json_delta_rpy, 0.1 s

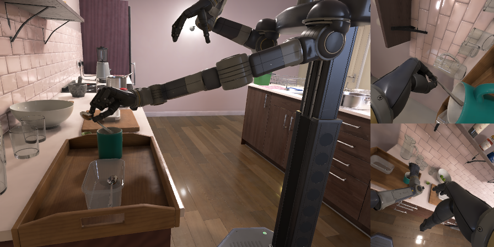R 468 46 409, 0 0 -100, 100 0 0, 96, tips 15 -12 123, 21 106 124, 4 106 125, -13 107 122, -28 104 102. L 776 217 161, 46 70 -55, -76 -2 -65, 0, tips 15 -40 124, 16 -53 125, 6 -44 67, -10 -42 60, -21 -40 55. Camera 589 939 361, -12 -95 -28, -99 11 5

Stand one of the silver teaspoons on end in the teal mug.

{"left": {"position": {"x": -6.2, "y": -6.5, "z": -6.4}, "rotation": {"roll": -0.2, "pitch": -0.1, "yaw": 0.0}}}
